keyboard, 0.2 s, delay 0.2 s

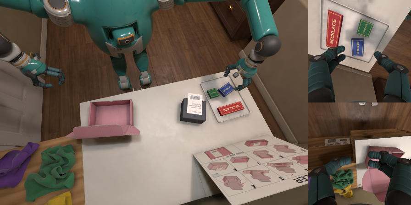R -453 571 308, 24 96 -12, 94 -20 28, 36, tips 0 -27 130, 12 26 130, -12 26 131. L 401 617 355, 0 100 -1, -54 1 84, 70, tips 0 44 146, 12 -43 146, -12 -43 146. Base. Camera 751, 0 93 36, 100 0 0

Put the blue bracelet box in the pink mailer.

R> x1 L> d4 f4
